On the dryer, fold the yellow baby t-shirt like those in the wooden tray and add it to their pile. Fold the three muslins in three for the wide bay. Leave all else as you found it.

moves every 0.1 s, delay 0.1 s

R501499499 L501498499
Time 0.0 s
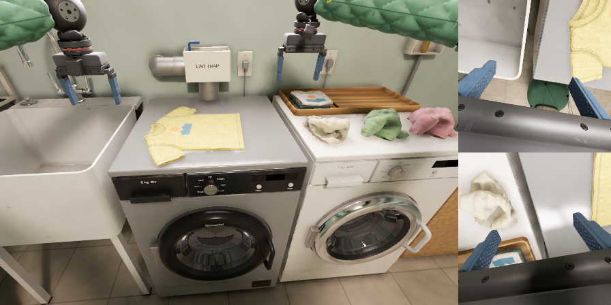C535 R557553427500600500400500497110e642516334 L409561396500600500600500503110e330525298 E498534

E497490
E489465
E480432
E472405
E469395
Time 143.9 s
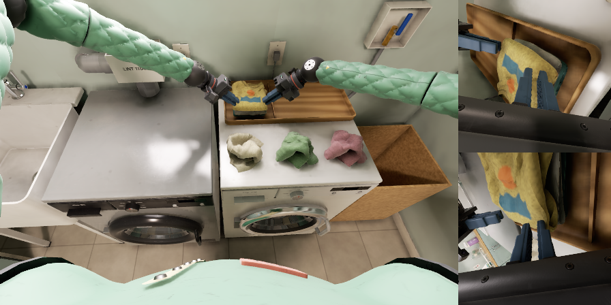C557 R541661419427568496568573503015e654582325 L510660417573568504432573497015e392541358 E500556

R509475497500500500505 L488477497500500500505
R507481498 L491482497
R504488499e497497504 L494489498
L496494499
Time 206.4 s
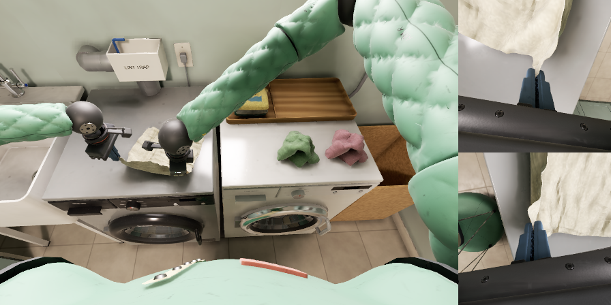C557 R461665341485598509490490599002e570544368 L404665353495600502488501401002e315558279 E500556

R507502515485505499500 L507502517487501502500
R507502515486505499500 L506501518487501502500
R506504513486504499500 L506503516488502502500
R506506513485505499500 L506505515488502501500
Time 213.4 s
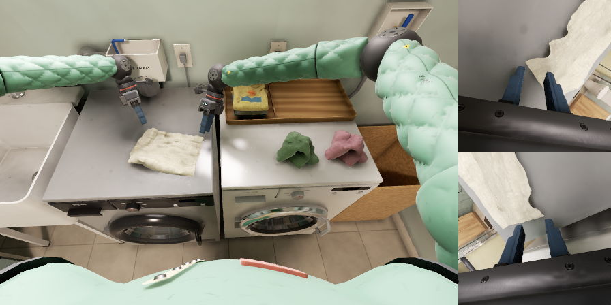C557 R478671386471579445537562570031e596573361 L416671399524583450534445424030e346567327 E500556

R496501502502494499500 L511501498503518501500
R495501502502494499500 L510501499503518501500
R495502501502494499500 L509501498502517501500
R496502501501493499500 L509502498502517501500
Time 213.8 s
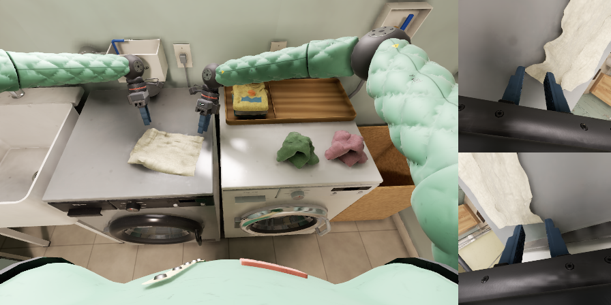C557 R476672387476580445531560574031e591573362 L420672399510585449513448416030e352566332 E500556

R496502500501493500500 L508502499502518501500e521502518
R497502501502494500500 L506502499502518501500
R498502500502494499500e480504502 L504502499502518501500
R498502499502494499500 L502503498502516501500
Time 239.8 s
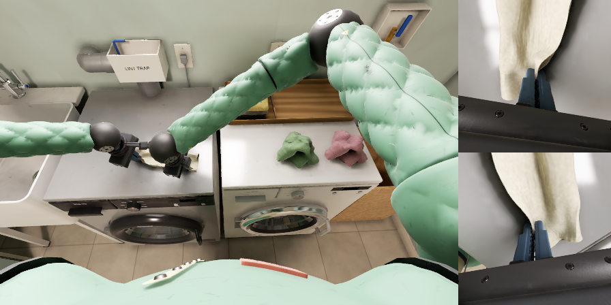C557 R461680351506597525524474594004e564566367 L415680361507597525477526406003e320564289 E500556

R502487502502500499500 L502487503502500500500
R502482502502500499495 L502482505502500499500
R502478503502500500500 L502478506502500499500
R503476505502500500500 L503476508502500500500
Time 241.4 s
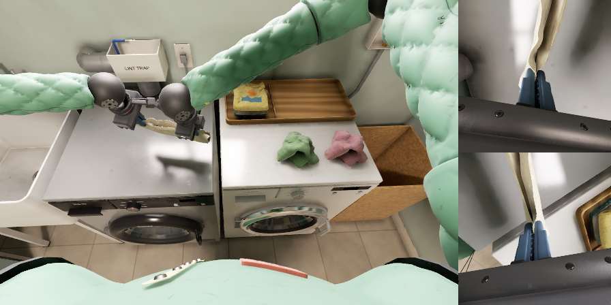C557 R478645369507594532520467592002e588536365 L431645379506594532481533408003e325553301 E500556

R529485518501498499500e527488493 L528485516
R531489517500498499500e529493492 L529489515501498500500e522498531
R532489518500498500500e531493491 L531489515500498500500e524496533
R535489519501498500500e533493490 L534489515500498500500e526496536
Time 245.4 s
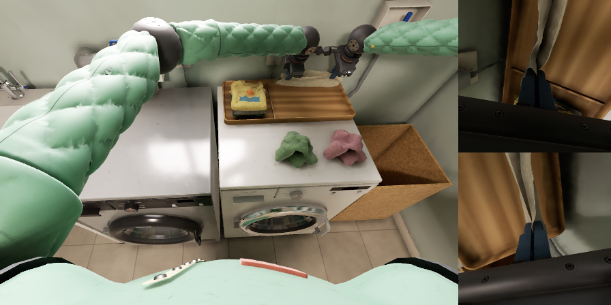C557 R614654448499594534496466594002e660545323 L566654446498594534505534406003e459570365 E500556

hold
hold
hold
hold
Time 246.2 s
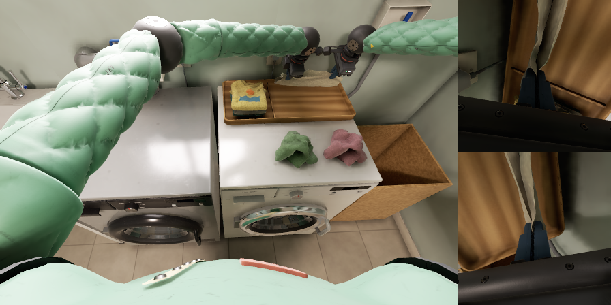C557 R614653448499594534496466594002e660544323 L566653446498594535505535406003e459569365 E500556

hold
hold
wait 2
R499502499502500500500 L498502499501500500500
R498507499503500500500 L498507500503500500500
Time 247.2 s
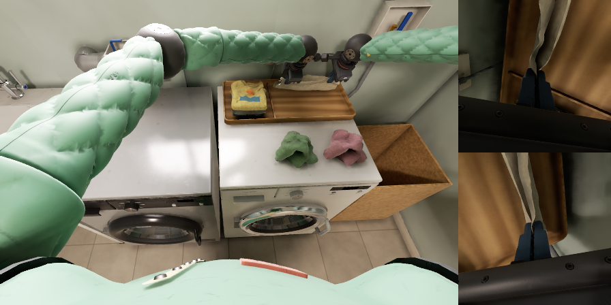C557 R614660449498592538495462592002e660548324 L566660447498592538505538408003e460573365 E500556

R499514497503500500500 L499514498504500500500
R499511495503500500500 L499511495503500500500
R500510491504500500500 L499510491503500500500
R499509490504500500500 L500508490503500500500
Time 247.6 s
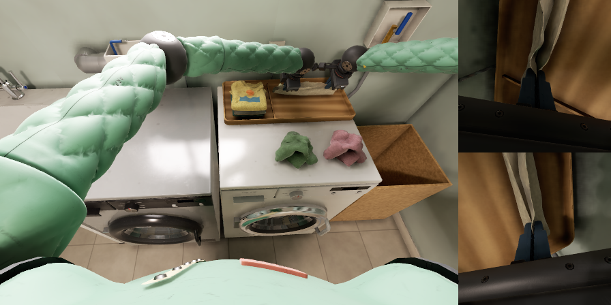C557 R614668448498590543495457590002e660552323 L566668446498590543504543410003e461577363 E500556

R500509488503500500500 L500509488504500500500
R499508488503500500500e497508503 L500508488504500500500
R500507487503500500500 L499507488
R499506487503500500500 L499506488502500500500
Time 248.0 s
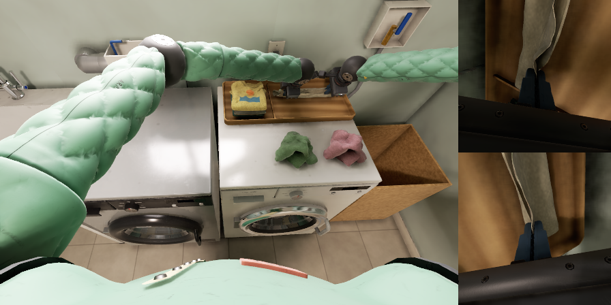C557 R614673443498588547495453588002e662554321 L567672442498588548504548412003e459579363 E500556

R499506485 L499507486503499500500
R499506485502500500500 L500507485
R499506485503500500500 L500505486502500501500
R500505486503500501500 L500504487502500501500e510506497
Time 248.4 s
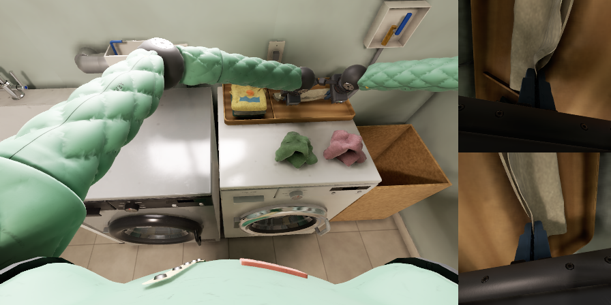C557 R614676438498587550496450586002e666556317 L567676436497586550504550414003e458580363 E500556

R499503489503500501500 L501503489503500500500
R499501492502500500500 L500501493
L499500496502500500500
L498499498501500500500
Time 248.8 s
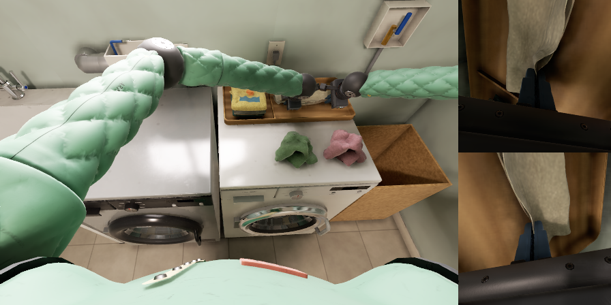C557 R614677435497585553496447585002e668558314 L567677434497585553504553415003e458580364 E500556

hold
hold
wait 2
L500497499
hold
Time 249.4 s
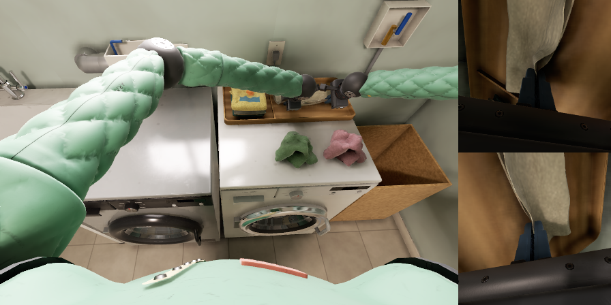C557 R614677435497585552496447585002e668558314 L567677434497585553504553415003e458580364 E500556

hold
hold
R499498499500500500518 L498497499500500500517
R499497498
L499496499
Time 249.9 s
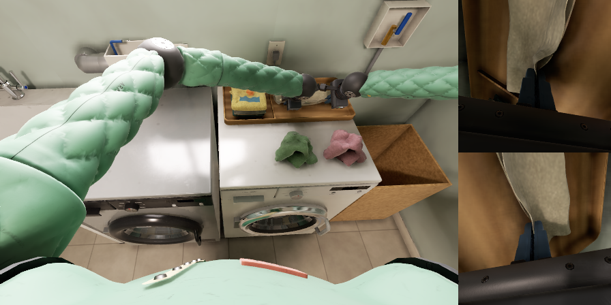C557 R614677435497585552496447585018e668557314 L567677434497585553504553415005e458580364 E500556

L499497498500500500506
R499497497 L499497496
R499497495 L499497494
R499496491 L500495491
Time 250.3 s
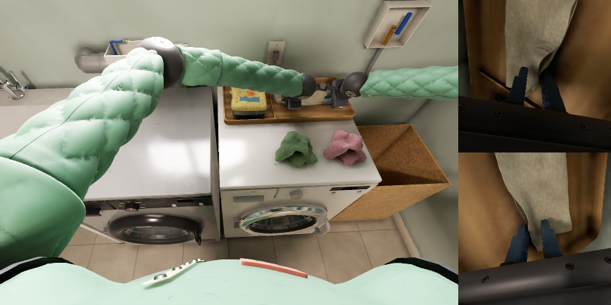C557 R614676435497585552496447585020e668557313 L567676433497585553504553415022e458579364 E500556

R499494488500500500504 L500494489
R499493487 L500493487
R500491486500500500505e501497499 L500492486500500500504
R500487485 L500487485
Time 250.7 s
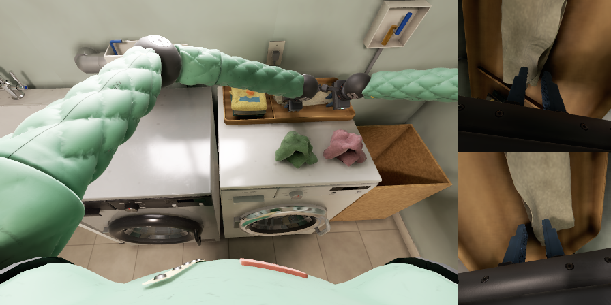C557 R614675431497585553496447585024e670557311 L567675429497585553504553415022e457578364 E500556

R500480484 L499480485500500500505e502492501
R500472482 L499471483e499487502
R500465481500500500503 L500465481e500484503
R500463481 L500463481e500484503
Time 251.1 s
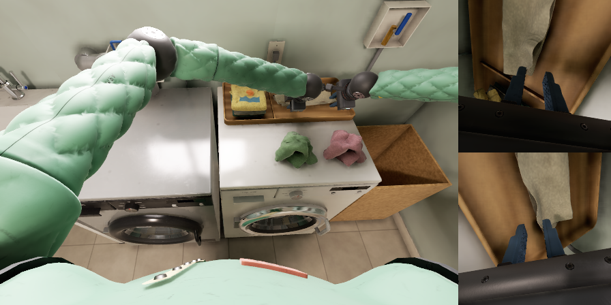C557 R615668425497585553496447585025e675553305 L568668423497585553504553415027e454574365 E500556

R500464483 L501464483500500500503
R499471487 L500471487
R499480492 L499481492
R498490496 L499489496
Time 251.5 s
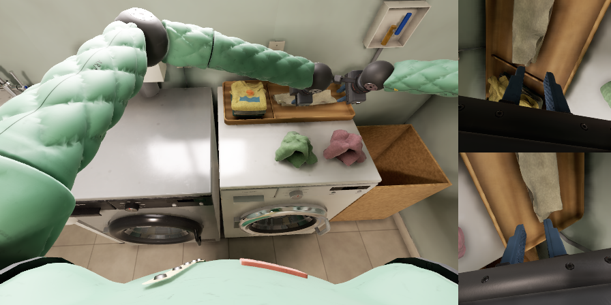C557 R615653419497585553496447585028e680548296 L568653417497585553504553416030e450565368 E500556

R499495499500500499503
R499498499 L499499499
hold
hold
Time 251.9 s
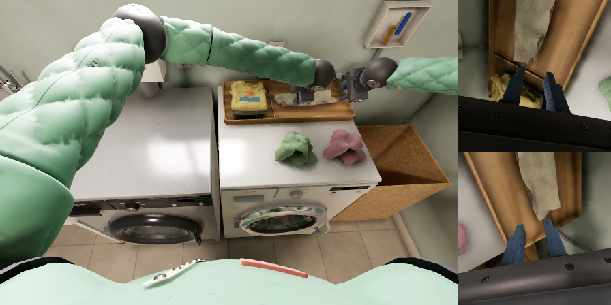C557 R615652418498585553496447585031e680547295 L568652416497585553504553415030e450564367 E500556

hold
hold
hold
hold
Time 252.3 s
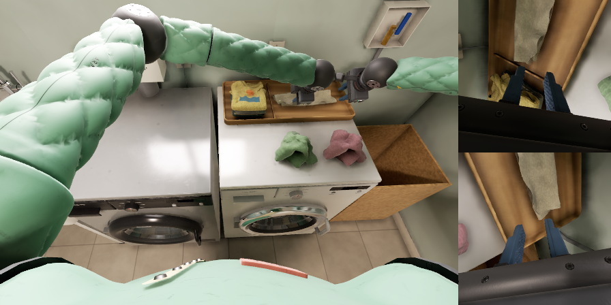C557 R615651418498585553496447585031e681547295 L568652416497585553504553415030e450564367 E500556

hold
hold
L499499499
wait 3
L497496494497498499504
L495494489494497498508
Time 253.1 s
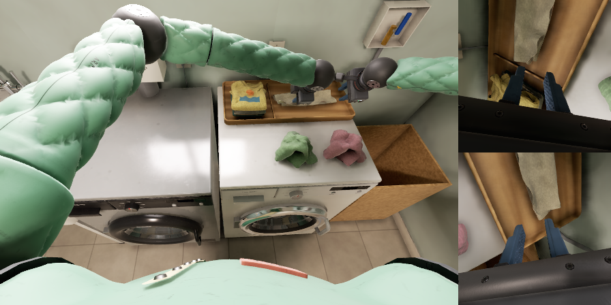C557 R615651418498585553496447585031e680547295 L568652416497585552505552415030e450564367 E500556

L491492483493496498500
L489491477492496498504e493502500
L488489472492496498500e491501500
L487488471493496499503e490502500
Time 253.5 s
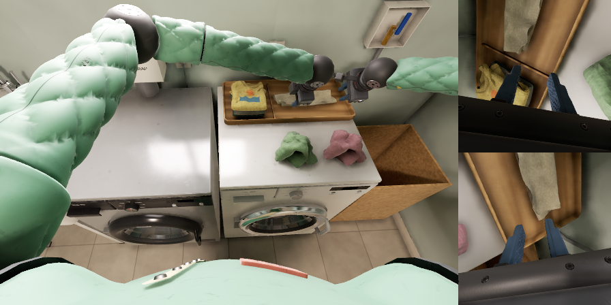C557 R615652418498585553496447585031e680547295 L565649409497590543511543410042e446564368 E500556

L487492470493496499500e492504500
L487494470492496499503
L489497471492496498500
L489501470492496498500
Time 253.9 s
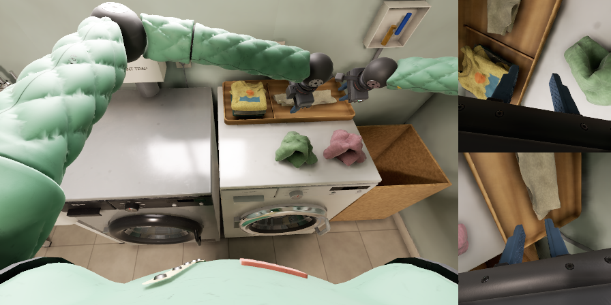C557 R615651418498585553496447585031e681547295 L560646397496594533516534407048e439564368 E500556

L488503468492496499500
L488503466492496499505
L488505464492496498500e492512498
L487507464492496498500
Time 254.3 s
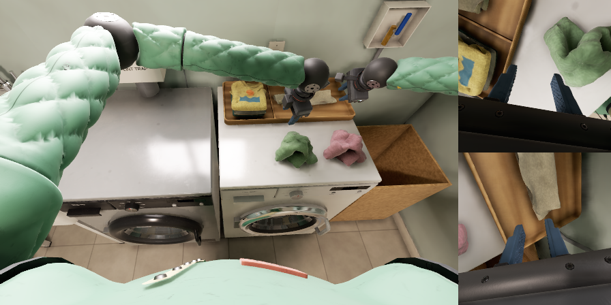C557 R615652418498585553496447585031e681547295 L555648382497598521523521405053e432569367 E500556

L488506466493496499500
L489506467492496499505
L491505471492496498500
L493505476492496498500
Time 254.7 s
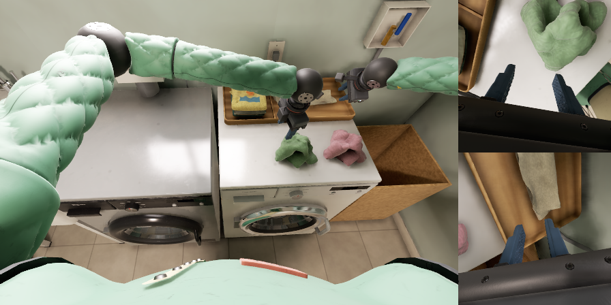C557 R615651418498585553496447585031e681547295 L550651369498599510529510405058e427574366 E500556

L494503482492496498500
L496502487493496499500
L497500492
L499498497498499500503
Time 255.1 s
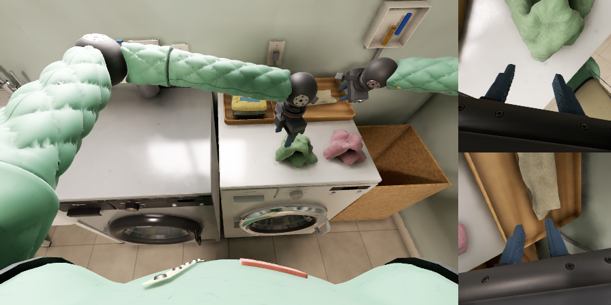C557 R615652418498585553496447585031e681547295 L549653363499600501534501406058e424578365 E500556

hold
hold
hold
hold
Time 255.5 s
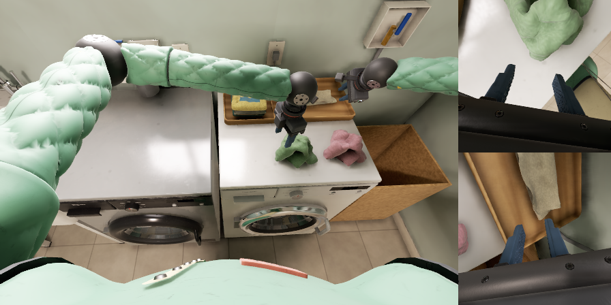C557 R615652418498585553496447585031e681547295 L549653364499600500534500406058e424578365 E500556

hold
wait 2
L499505498500501499500
L500512497
L500520497500502500500e507511498
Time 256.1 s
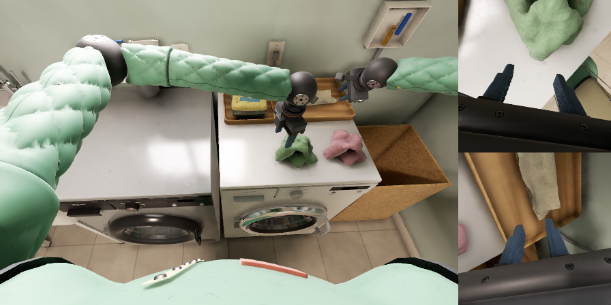C557 R615652418498585553496447585031e681547295 L549654363500600500534500406061e424580365 E500556

L500525497e509512498
L500527497501502500500
L500526497
L499522497
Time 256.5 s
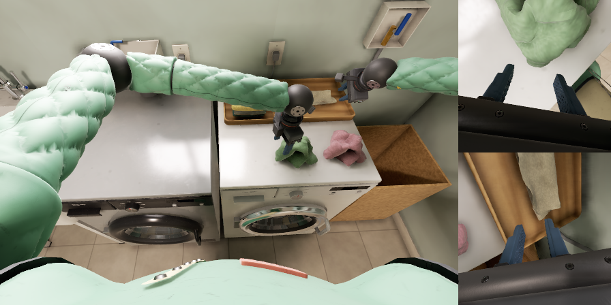C557 R615652418498585553496447585031e681547295 L549664363500600500532500405061e425584364 E500556

L499520497
L499518499
L499517499
L499516498
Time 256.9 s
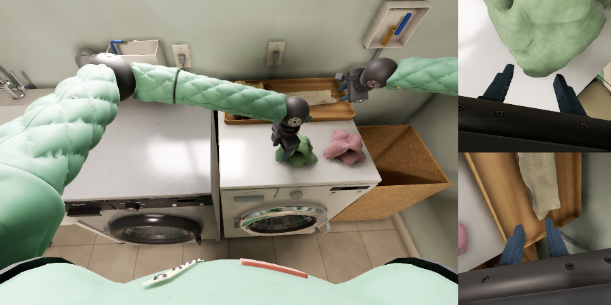C557 R615652418498585553496447585031e681547295 L550673362500600501531500405061e426589362 E500556

L499513498
L499510499
L500506499
hold
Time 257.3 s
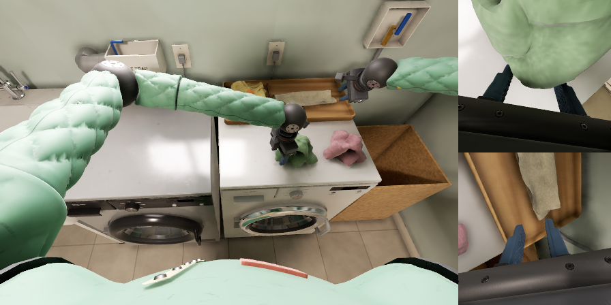C557 R615652418498585553496447585031e681547295 L549680362500600501531501405061e427593361 E500556

hold
L499498499500500500484
hold
hold
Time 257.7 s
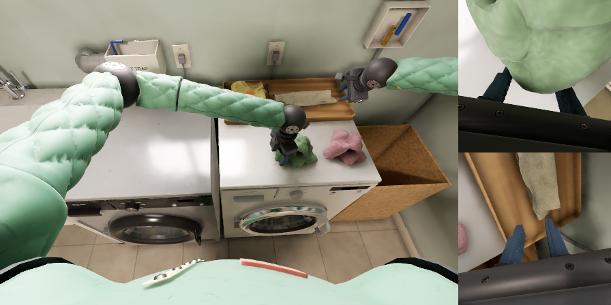C557 R615652418498585553496447585031e681547295 L550680362500600500531500405059e427593361 E500556

hold
L499498498500500500486
hold
hold
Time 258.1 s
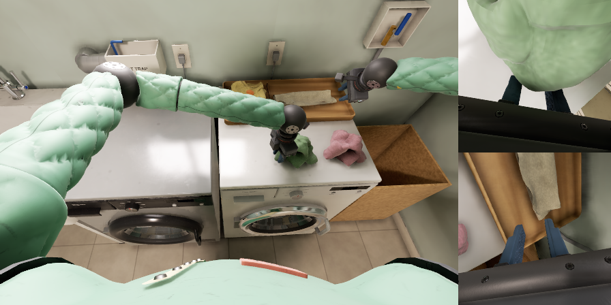C557 R615652418498585553496447585031e681547295 L550680362500600500531500405031e427593361 E500556

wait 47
L499499499500500500490
L499499499500500500490
L499499499500500500490
L499498499500500500497
Le505499501
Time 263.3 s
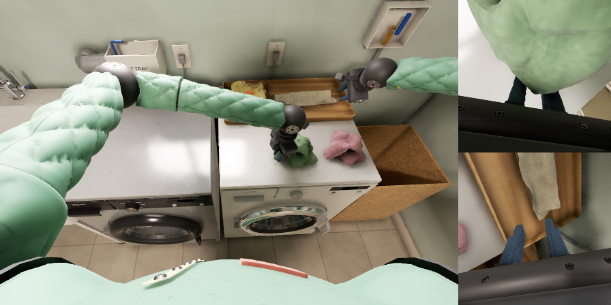C557 R615652418498585553496447585031e681547295 L550680362500600500531500405021e427593361 E500556

hold
hold
hold
L499499499500500500491
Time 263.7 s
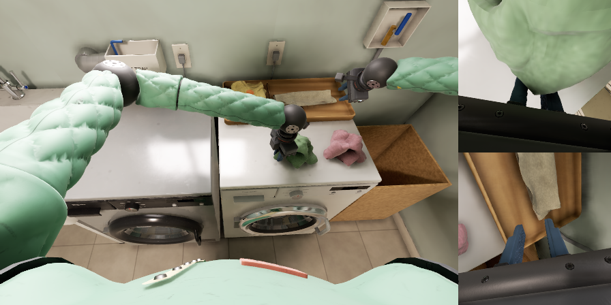C557 R615652418498585553496447585031e681547295 L550680362500600500531500405018e427592361 E500556

L499499499500500500491
L500499499500500500495
hold
hold
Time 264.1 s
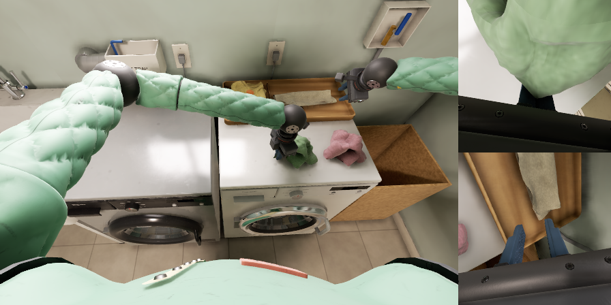C557 R615652418498585553496447585031e681547295 L550680362499600500531500405002e428592361 E500556

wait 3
L499495499
L499491499
L499484500
L499478500
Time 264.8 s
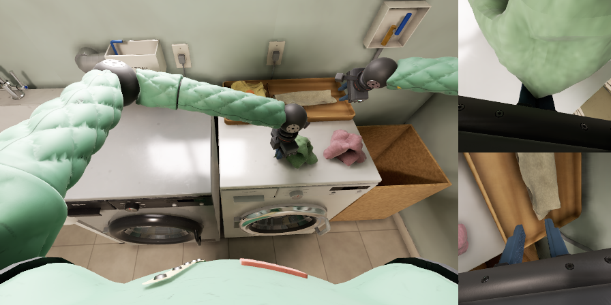C557 R615652418498585553496447585031e681547295 L550679362499600500531500405002e427592362 E500556

L499472501
L499469500
L500465500e502482505
L500463501e501481505
